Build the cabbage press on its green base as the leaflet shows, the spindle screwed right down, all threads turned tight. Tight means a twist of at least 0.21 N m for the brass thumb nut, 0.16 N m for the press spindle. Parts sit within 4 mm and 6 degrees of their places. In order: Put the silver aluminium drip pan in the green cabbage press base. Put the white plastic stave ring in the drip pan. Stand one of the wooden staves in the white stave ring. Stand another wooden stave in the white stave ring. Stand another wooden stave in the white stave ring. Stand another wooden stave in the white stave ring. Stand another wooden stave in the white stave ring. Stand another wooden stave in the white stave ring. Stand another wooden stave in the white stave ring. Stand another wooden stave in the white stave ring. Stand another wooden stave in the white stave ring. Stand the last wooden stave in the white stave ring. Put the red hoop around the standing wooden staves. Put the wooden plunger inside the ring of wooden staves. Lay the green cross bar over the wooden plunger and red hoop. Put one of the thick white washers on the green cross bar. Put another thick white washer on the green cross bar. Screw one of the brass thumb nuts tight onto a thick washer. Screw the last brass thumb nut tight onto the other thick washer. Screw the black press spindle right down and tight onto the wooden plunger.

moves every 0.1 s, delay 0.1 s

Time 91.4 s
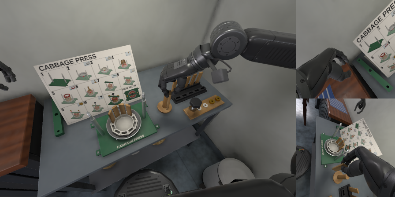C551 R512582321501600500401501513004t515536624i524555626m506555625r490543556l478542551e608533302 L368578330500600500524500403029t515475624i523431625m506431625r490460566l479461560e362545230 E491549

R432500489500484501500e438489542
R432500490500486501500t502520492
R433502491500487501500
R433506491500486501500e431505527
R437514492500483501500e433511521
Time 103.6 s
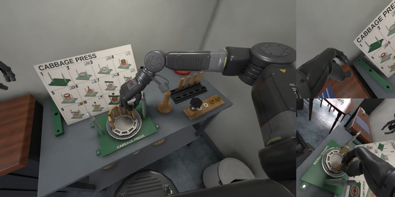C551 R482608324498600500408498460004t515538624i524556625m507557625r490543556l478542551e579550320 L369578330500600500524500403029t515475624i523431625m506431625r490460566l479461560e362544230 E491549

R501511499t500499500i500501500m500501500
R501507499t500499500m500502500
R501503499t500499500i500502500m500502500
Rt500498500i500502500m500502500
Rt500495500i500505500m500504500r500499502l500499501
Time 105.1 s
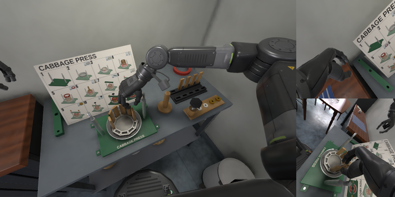C551 R482596324498600500404498472018t515531624i524563625m507564625r490540564l479538558e582540318 L369578330500600500524500403029t515475624i523431625m506431625r490460566l479461560e362545230 E491549

R535451513499526500500e536468477
R552467519499525500500e546481471
R561482523500523499500
R564491527500521499500
R564497532500521499500
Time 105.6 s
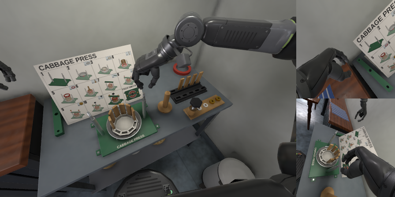C551 R502579333498600500401498513018t515531624i524563625m507564625r490540566l479539559e603532305 L369578330500600500524500403029t515475624i523431625m506431625r490460566l479461560e362545230 E491549

R560499538500521500500e531506473
R556500542499521499500
R551500548500521499500
R546500553500522499500
R541506555500524499500
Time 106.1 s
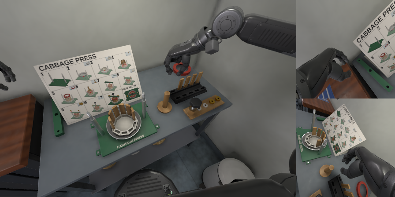C551 R530579354499600500412499547018t515531624i524563625m507564625r490540566l479539559e614535296 L368578330500600500524500403029t515475624i523431625m506431625r490460566l479461560e362545230 E491549

R537516554500526499500e496502505
R530532546500527499500e494502507
R523546535500527499500
R515553523501524499500
R508551513501519499500
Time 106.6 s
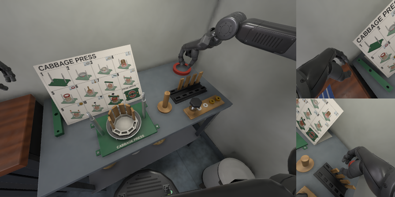C551 R545592376500600499441501580018t515531624i524563625m507564625r490540566l479539559e611538299 L368578330500600500524500403029t515475624i523431625m506431625r490460566l479461560e362545230 E491549

R503543505501513500500
R500533501501509500500
R500521500501505500500
hold
hold
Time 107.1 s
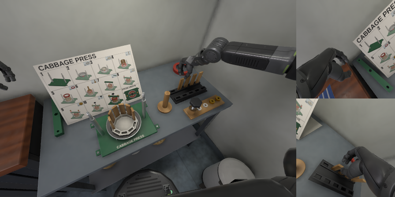C551 R547609379500600500456500590018t515531624i524563625m507564625r490540566l479539559e610542301 L368578330500600500524500403029t515475624i523431625m506431625r490460566l479461560e362545230 E491549

R500499499
hold
R500500499
R500505499500501500500
R500510499
R500512499e497501503
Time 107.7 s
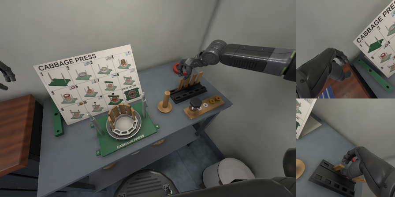C551 R547612379500600500457500590018t515531624i524563625m507564625r490540566l479539559e610543302 L368578330500600500524500403029t515475624i523431625m506431625r490460566l479461560e362545230 E491549

R500511499t500503500i500497500m500497500
R500506499t500505500i500495500m500495500
hold
R501500499t500505500i500495500m500495500
R501500499t500504500i500495500m500495500
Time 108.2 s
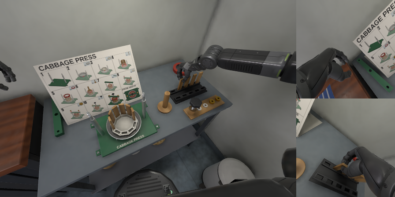C551 R546615379500600500457500590008t515535624i524558625m507559625r490540566l479539559e609544302 L368578330500600500524500403029t515475624i523431625m506431625r490460566l479461560e362545230 E491549

R501501500i500495500m500495500
Rt501505498i499498499m499498499
Rt502513495i499496498m499496497r500501498l500500498
R500500499t502520492i498493497m499493496r500500497l501500497
Rt502520492i498491496m499492495
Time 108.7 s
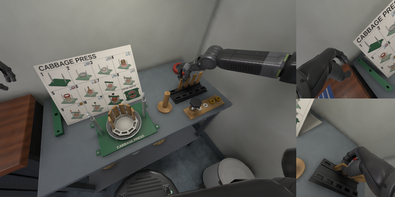C551 R546616379500600500457500590004t515538624i524557626m506557625r490540564l479539558e609544302 L368578330500600500524500403029t515475624i523431625m506431625r490460566l479461560e362545230 E491549

Ri498490496m499491496r500500497l501501497
Rr500500497
R501492499r500500497l500500498
R501479499r500500497l500500498
R501464499500502500500
R500452499500505500500r500501497l500501498
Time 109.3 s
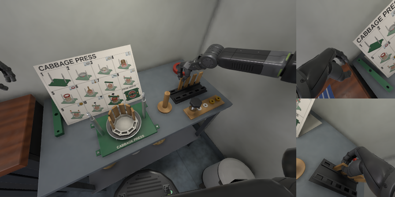C551 R546611379500600500457500590004t515538624i524556625m506557625r490540560l479540554e610542301 L368578330500600500524500403029t515475624i523431625m506431625r490460566l479461560e362545230 E491549

R495444496500509500500e499476496
R487440492500513500500
R472447485500515500500r499501499l500501499
R455462477500515500500
R443478471500513499500e467476520
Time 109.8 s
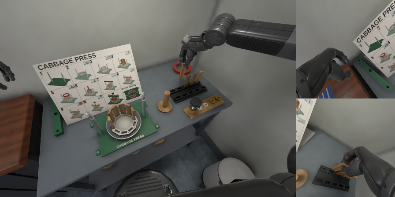C551 R539585375500600500475499597003t515538624i524556625m506557625r490541557l478541552e606529302 L368577330500600500524500403029t515475624i523431625m506431625r490460566l479461560e362544230 E491549

R438490469499511499500t502518493r500501499e461476522
R438496467500511500500
R440500464500511500500
R442498461500512501500e448483519
R444499458499512501500e443482516
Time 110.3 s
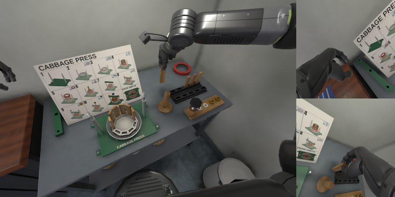C551 R509582359501600500494500600004t514538624i524556625m506557625r490542556l478541551e584520312 L368578330500600500524500403029t515475624i523431625m506431625r490460566l479461560e362545230 E491549

R447498454500512500500
R450499450500512500500
R454500448500512500500
R457500446499511500500e438489499
R459501443499511500500e435490494
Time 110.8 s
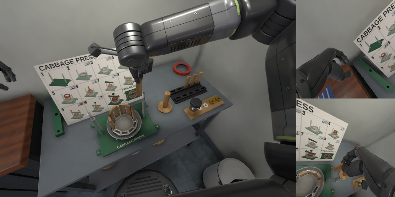C551 R484582335500600500515500599004t514538624i524556625m506557625r490542556l478541551e554514316 L369578330500600500524500403029t515475624i523431625m506431625r490460566l479461560e362545230 E491549

R460504442500511500500e435494491
R463512445500512500500e436511494
R468525452500514500500e439535500
R477536466499514501500e452547504
R489542483499512501500e470551507
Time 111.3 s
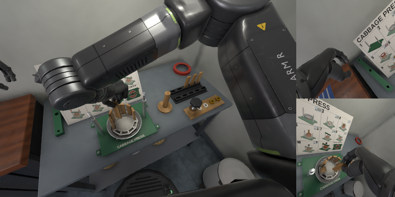C551 R466589310501600501536499593004t514538624i524556625m506557625r490542556l478541551e526523315 L369578330500600500524500403029t515475624i523431625m506431625r490460566l479461560e363544231 E491549

R499539495500508500500e486549508
R502532499500505500500e493544507
R502520500e497529504
R501508500e498513501
R501502499e498506500
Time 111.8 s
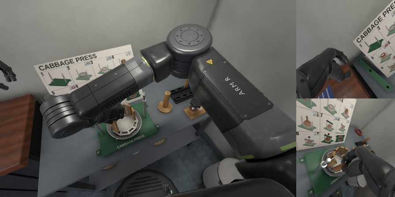C551 R464604307500600500545500589004t514538624i524556625m506557625r490542556l478541551e522540317 L369578330500600500524500403029t515475624i523431625m506431625r490460566l479461560e362544230 E491549

Re499502500
hold
R501499500
R501504500502501499500
R500509500504501498500e491510497
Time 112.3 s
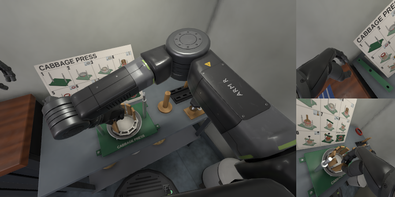C551 R464605307500600500545500589004t514538624i524556625m506557625r490542556l478541551e521541317 L369578330500600500524500403029t515475624i523431625m506431625r490460566l479461560e362544230 E491549

R500513500e492518498
R500513499t501513495i498492497m500493496e495520499
R501513500t500505499i499497499m500497499e498519500
R501510500t500499500i500501500m500501500e499516500
R501506500t500499500i500502500m500502500e500514500
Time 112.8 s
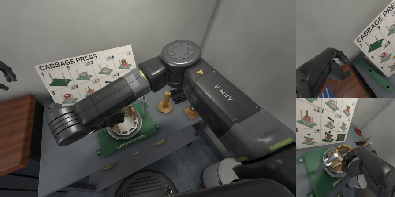C551 R464611307502600503546496589005t514537624i523557625m506557625r490542556l478541551e520549317 L369578330500600500524500403029t515475624i523431625m506431625r490460566l479461560e363545230 E491549

R501503499t500499500i500502500m500502500e498512499
R501500499t500498500i500502500m500502500e498507499
Rt500496500i500504500m500504500r500499501l500499501
Rt501496500i500504500r500497503l500499504
Rt501497500r500499506l500499503
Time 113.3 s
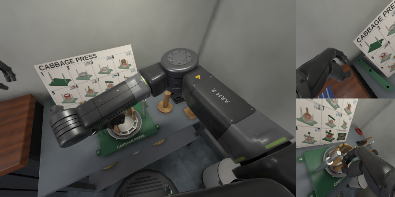C551 R464612307502600503546496589013t514533624i524561625m506561625r490542557l478541552e520552317 L369578330500600500524500403029t515475624i523431625m506431625r490460566l479461560e363544230 E491549

Rt501498500r500499505l501499506
hold
Rr500500502l501499504
R501499500r500500502
Rr500500502
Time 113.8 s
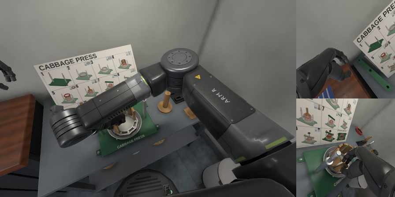C551 R464612307502600503546496589017t515531624i524563625m506563625r490540564l479539559e520552317 L369578330500600500524500403029t515475624i523431625m506431625r490460566l479461560e362544230 E491549

Rr500500502
R502499500r500500502
hold
hold
R501491499
R501481499e498485499
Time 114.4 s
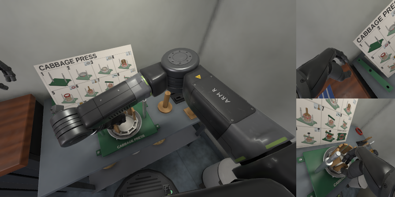C551 R464612307502600503546496589017t515531624i524563625m506563625r490540566l479539559e521552317 L369578330500600500524500403029t515475624i523431625m506431625r490460566l479461560e362544230 E491549

R501469501500496500500e503474501
R504463506500492500500e510471503
R513466523500488500500e529473509
R523475542499486500500e547471512
R530485556499487500500e557477512
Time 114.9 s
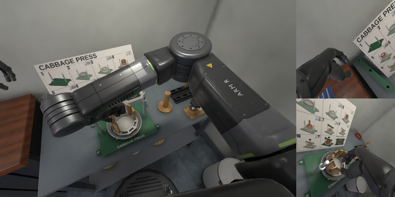C551 R467598313502600504535496594017t515531624i524563625m506563625r490540566l479539559e532539321 L369578330500600500524500403029t515475624i523431625m506431625r490460566l479461560e363544231 E491549

R532491561500489500500e557487509
R533496562500491500500e555495506
R534498561500491500500e551497502
R537499559500489501500 Le500501499
R541498556500488501500
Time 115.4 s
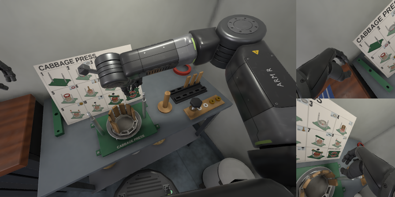C551 R482596343502600502517497598017t515531624i524563625m506563625r490540566l479539559e558536323 L369579330500600500524500403029t515475624i523431625m506431625r490460566l479461560e362545230 E491549

R547501551500488500500e554505493 L501500499500500500500
R551498547500488500500e553503489
R557498541500487501500e556503484 L501498499
R561500535500487501500e555508481
R564498530500487501500e553506477
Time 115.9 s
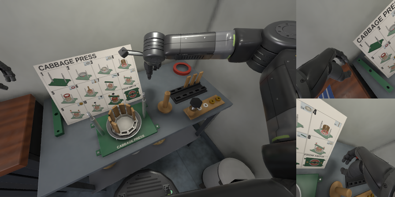C551 R506595367500600501496499600017t515531624i524563625m506563625r490540566l479539559e585538317 L369578330500600500524500403029t515475624i523431625m506431625r490460566l479461560e362544230 E491549

R566500525500488500500e550506474
R568500520500489500500 L501499499
R568503517500490500500
R566509516500489500500
R562514515500488500500
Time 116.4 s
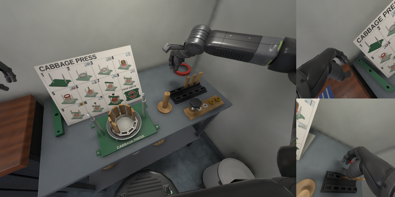C551 R538597379500600501477499597017t515531624i524563625m506563625r490540566l479539559e607543304 L368578330500600500524500403029t515475624i523431625m506431625r490460566l479461560e362545230 E491549

R550521512500488500500
R537526509500488500500
R521526505500490500500e504509497
R511522502500493500500
R504512500500496500500
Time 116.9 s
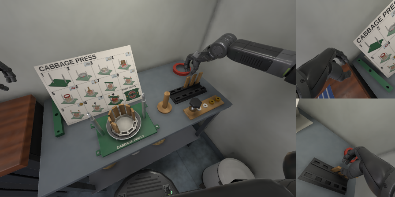C551 R556608384500600500459500591017t515531624i524563625m506563625r490540566l479539559e612548299 L368578330500600500524500403029t515475624i523431625m506431625r490460566l479461560e361545230 E491549

R501504499
hold
hold
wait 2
R499500499
hold
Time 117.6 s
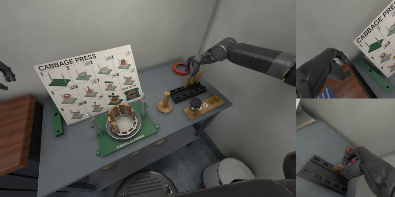C551 R557610384500600500457500590017t515531624i524563625m506563625r490540566l479539559e612548299 L368578330500600500524500403029t515475624i523431625m506431625r490460566l479461560e362545230 E491549

hold
hold
R501504498
R501509498
R501512498
R501510499t500502500i500497500m500497500
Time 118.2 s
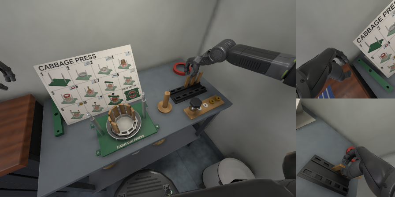C551 R557613384500600500457500590017t515531624i524563625m506563625r490540566l479539559e612549299 L368578330500600500524500403029t515475624i523431625m506431625r490460566l479461560e362545230 E491549

R501506499t500504500i500495500m500495500
Rt500504500i500495500
R500500499t500504500i500495500m500495500
R500500499t500504500i500495500m500495500
R500501499t500504500i500495500m500495500
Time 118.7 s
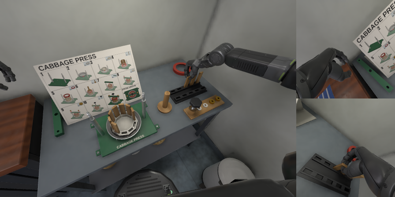C551 R557615384500600500457500590007t515535624i524557626m506557626r490540566l479539559e612550299 L368578330500600500524500403029t515475624i523431625m506431625r490460566l479461560e362545230 E491549

Rt500503499i500498499m500499499
Rt501512496i499496498m500496497r500501498l500500498
R501500500t502519492i498493496m500493495r500500497
Rt502520492i498491496m500492495l501500497
Ri498490496m499491496r500500497
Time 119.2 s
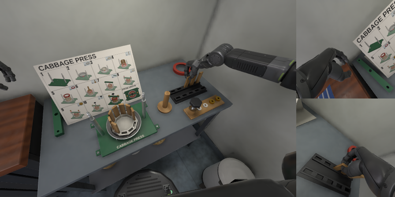C551 R557616384500600500457500590004t515537624i524556625m507556625r490540564l479539557e612550300 L368578330500600500524500403029t515475624i523431625m506431625r490460566l479461560e362545230 E491549

Rr500500497l501501498
Rt502518493m499490496r500500497l500500498
Rr500500497l500500498
R501498499
Rr500501497l500501498
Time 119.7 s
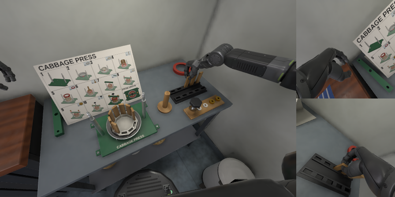C551 R557616384500600500457500590003t515537624i524555625m506556625r490540560l479539554e612550299 L368578330500600500524500403029t515475624i523431625m506431625r490460566l479461560e362545230 E491549

hold
R501499499
Rr499501498l500501499
hold
R500493499
R500481499t503519493r500502499l500501499
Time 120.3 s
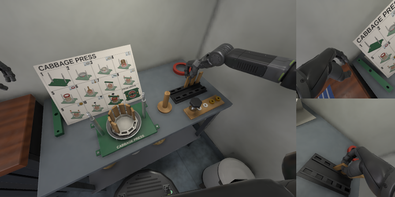C551 R557615384500600500457500590003t515537624i524555625m507556625r490541556l478541552e612550299 L368578330500600500524500403029t515475624i523431625m506431625r490460566l479461560e362545230 E491549

R500466499500498500500
R501456499500495499500
R498450492500490500500e504484495
R493449480500485500500e507483491
R488457464500483500500
